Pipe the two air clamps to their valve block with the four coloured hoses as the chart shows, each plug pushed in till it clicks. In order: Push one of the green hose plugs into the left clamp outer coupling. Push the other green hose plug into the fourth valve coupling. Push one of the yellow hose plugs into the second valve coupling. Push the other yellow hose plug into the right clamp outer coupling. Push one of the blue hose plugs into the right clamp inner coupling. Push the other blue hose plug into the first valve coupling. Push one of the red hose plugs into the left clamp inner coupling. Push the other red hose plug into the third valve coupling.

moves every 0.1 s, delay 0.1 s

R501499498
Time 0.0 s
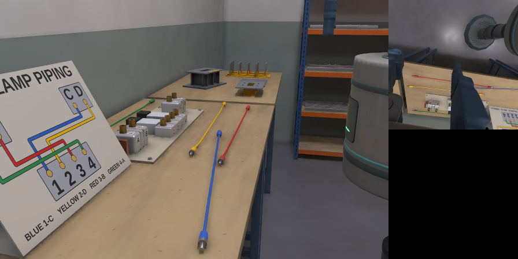C516 R606514563500600500464500407090e614386492

B502497500
B507491500
R500499500 B514481500
B522471500
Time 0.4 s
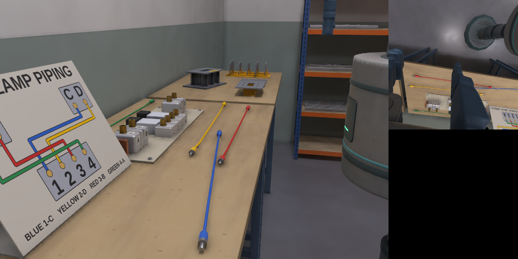C516 R605514566500600501464501407090e613386497

B529462501
B534456501
B537450501
B540447500
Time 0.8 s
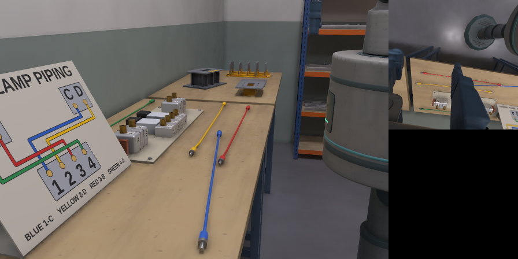C516 R599514588500600500464500407090e607386518

B542445500
B542445501
B540447501
B536452501
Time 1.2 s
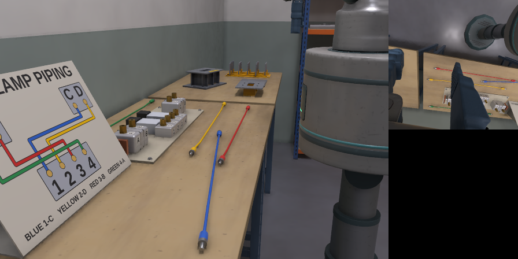C516 R590514615500600500464500407090e599386545

B532458500
B526465500
B520473500
B512483500
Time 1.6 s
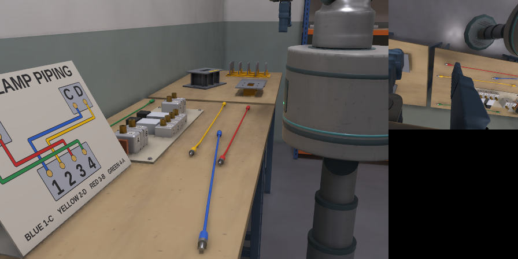C516 R585514633500600500464500407090e594385562

hold
hold
hold
hold
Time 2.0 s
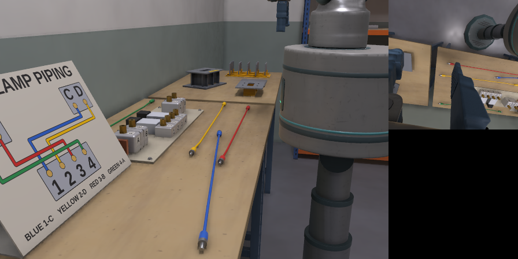C516 R585514634500600501464500407090e593385564

hold
hold
hold
hold
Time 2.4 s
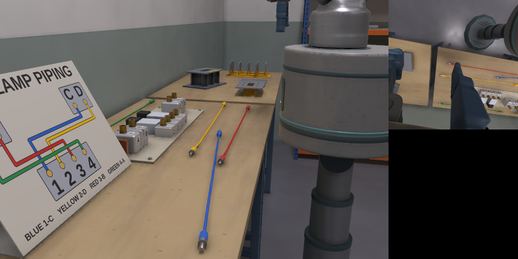C516 R585514635500600500464500407090e593386565

hold
hold
R500499498500500500460
R495500495500498500460
R488502491500496500460
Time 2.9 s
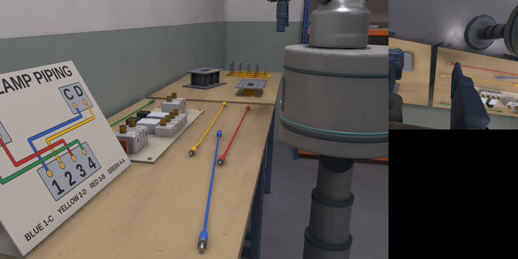C516 R584514635500600500465500406078e593386564

R477506484499493499460
R467509478498490499475
R457512473498487499500
R452514470498486500500
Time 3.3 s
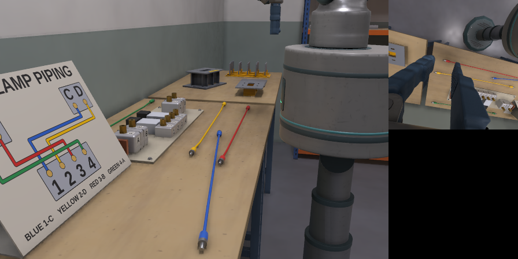C516 R574518628502600499475499403028e587386564

R450515467497485500500
R449514467497485500500
R449514467498485500500
R449515466498485500500
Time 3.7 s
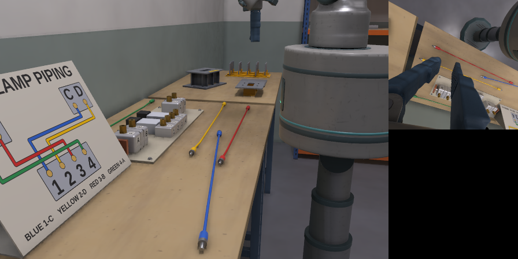C516 R550525614504600496499496400028e576387563

R450515466497484501500
R449514467497484501500
R449514467498485501500
R449515466498485501500
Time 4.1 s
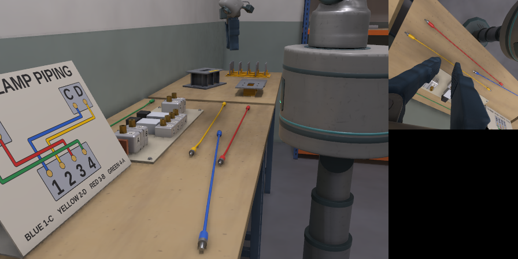C516 R531531603506600494518493402028e562391561

R450515465498485501500
R450515466498485500500
R450515466498486501500
R450515466498486501500
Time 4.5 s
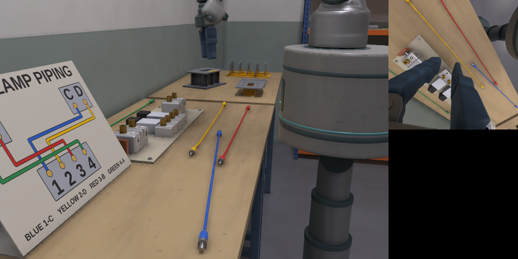C516 R510537589508599493539491408028e548397558

R450515466499485501500
R449515466499485501500
R450515465498485501500
R450515465498486501500
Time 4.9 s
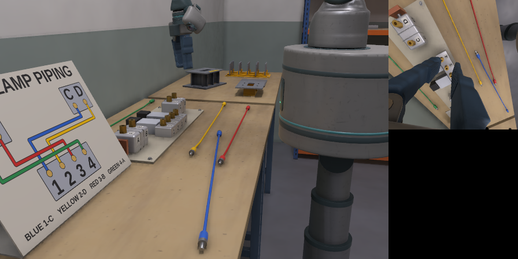C516 R489544576510599494557489418028e533406552

R450515466499486502500
R450516466499486502500
R451516465499485502500
R451517465499485502500
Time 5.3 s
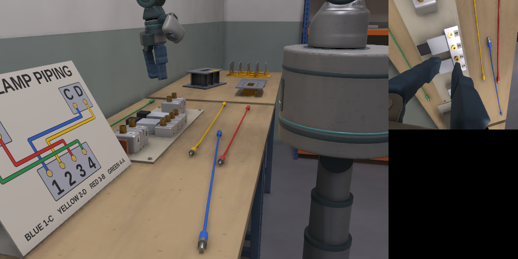C516 R469551562511599494572488432028e520417544

R451517465499486502500
R451517466499486502500
R451518466499486502500
R452519466500486502500
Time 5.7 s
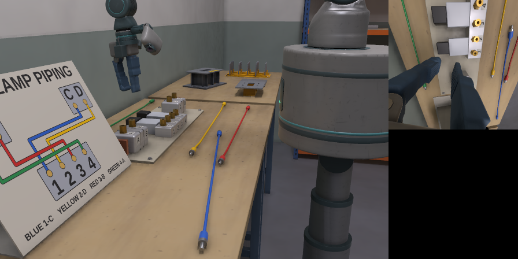C516 R448558547511599496585488448028e509431535

R453522465500486503500
R455524466500486503500
R459527470499487503500
R465530474499489503500
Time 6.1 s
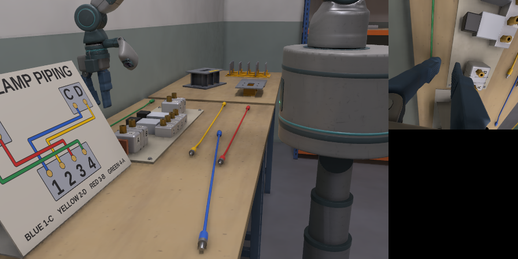C516 R427570531510600498594490468028e500452527

R474529482500492503500
R483526488500494503500
R492517495
R498510499
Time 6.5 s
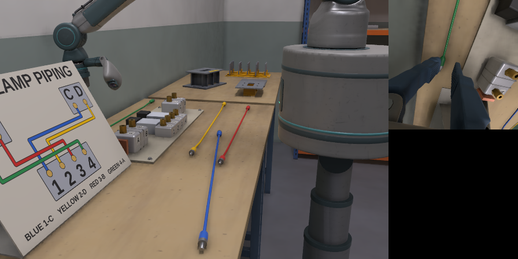C516 R419580525508600499597492477028e497469523

R500503501
hold
hold
hold
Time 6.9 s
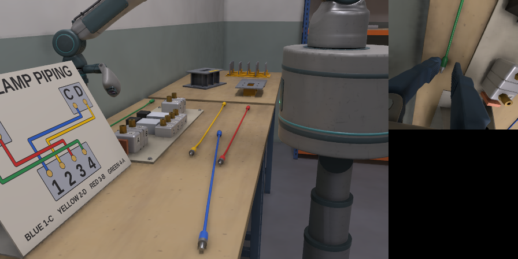C516 R419582525507600498597493477028e497470523

hold
hold
R503497501
R503496501
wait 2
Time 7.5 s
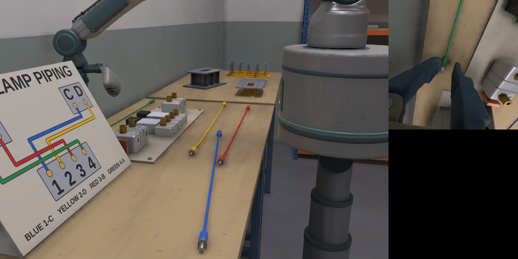C516 R419581525507600498597493477028e497469523

R502499501
R500504501500502501500
R498511500501504502500
R496518500501506502500
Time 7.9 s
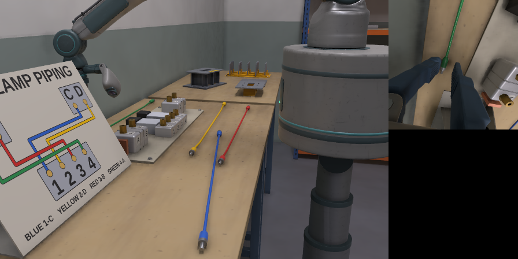C516 R418585525506600499596494473028e497471523

R495521500501507503500
R497518500
R500513500
R502507500
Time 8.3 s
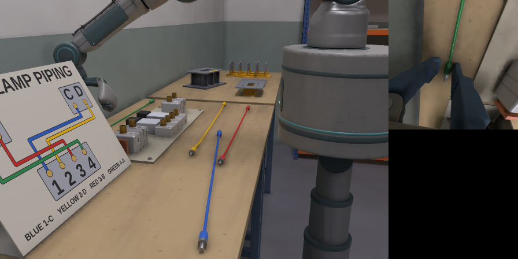C516 R416592525504600499595496468028e497479523

R502504501
R502502501
hold
R502502500500500500472
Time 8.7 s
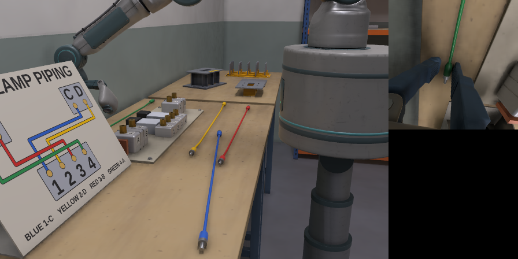C516 R416592525503600499595496468028e497480523

hold
hold
hold
hold
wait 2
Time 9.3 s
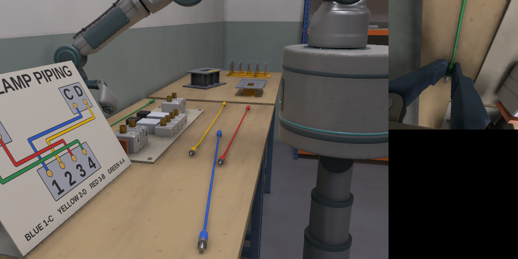C516 R416592525503600499595497468013e497480523

hold
hold
hold
hold
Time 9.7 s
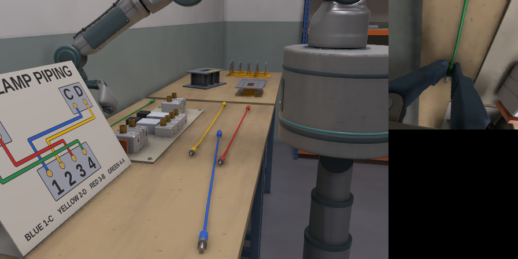C516 R416592525503600499595497468012e497480523

R502498501
R502493500
R502480500502500500500
R503467499504499500500
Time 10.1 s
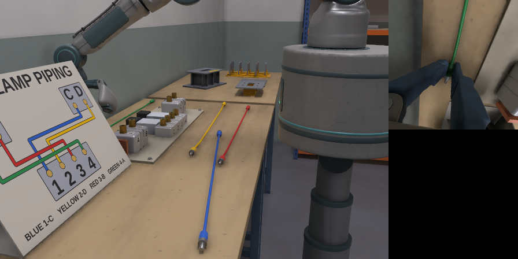C516 R416588525503600501595497468012e497477522

R505454498508497499500
R507448499512496499500
R510446501517494499500
R515448502520492500500
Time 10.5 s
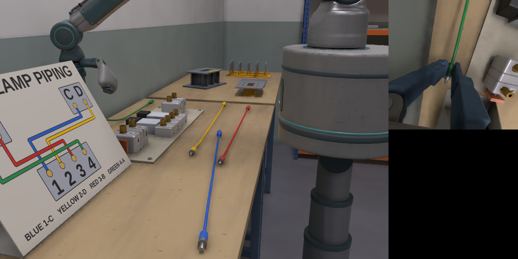C516 R419568525503598519597502475012e499458517

R521453504522491502500
R526458504523490503500
R532466502523490503500
R534471499524490503500
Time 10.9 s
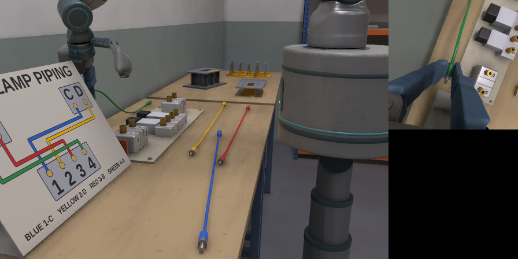C516 R429553525493588548599512491012e506437507

R535477495524489503500
R533482491524489502500
R530488487524490502500
R526492485524490502500
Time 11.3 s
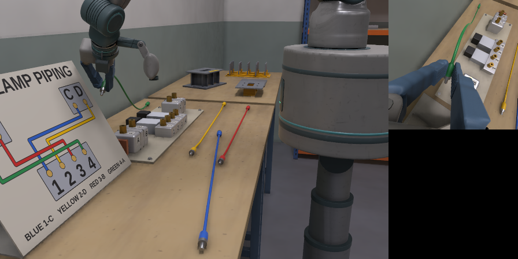C516 R440547522483570569598516508012e512430494

R523497483524490502500
R520499482524490502500
R517501483523490503500
R515503483523490503500
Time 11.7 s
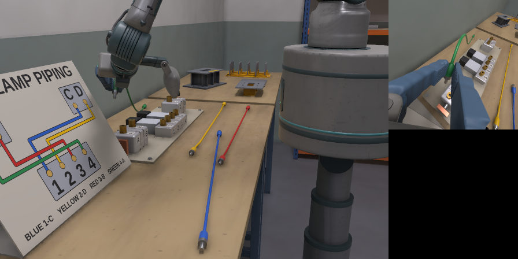C516 R448547514470544585595513528012e514437480

R513506485523491503500
R512509487523491503500
R508511492522491503500
R505513496519491503500
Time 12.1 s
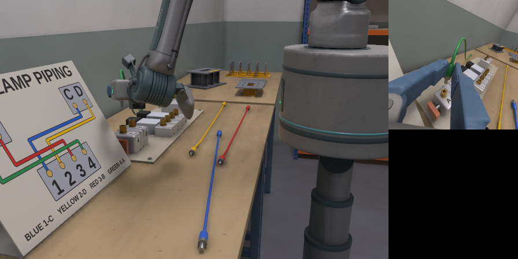C516 R453551508456511589590504544012e513454469

R502514502514494502500
R500512505509496501500
R499508506505498501500
R499504505
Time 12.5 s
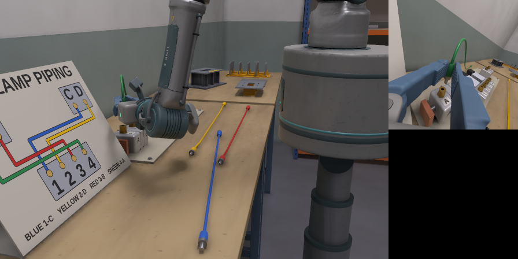C516 R452556509451500587587500549012e511466468

hold
hold
hold
hold
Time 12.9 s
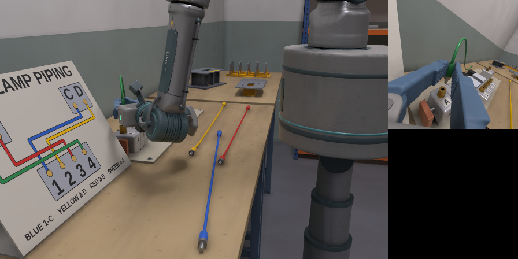C516 R452557510451500587587500549012e511467469

hold
hold
R501502501
R500506502
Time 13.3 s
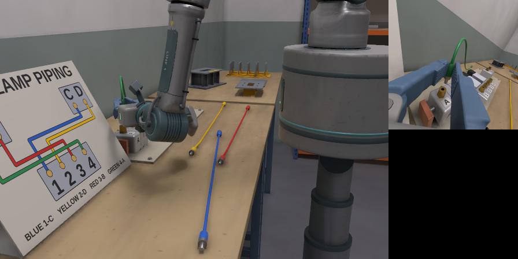C516 R452557510451500587587500549012e511467469

R499510502501499500500
R499511502
R501511502
R501508501
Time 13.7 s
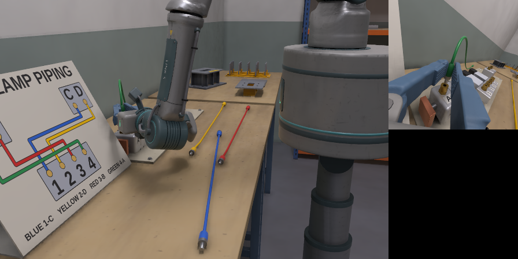C516 R451562511450499587587500550012e510472469

R501506501
R501504501
hold
R502501500
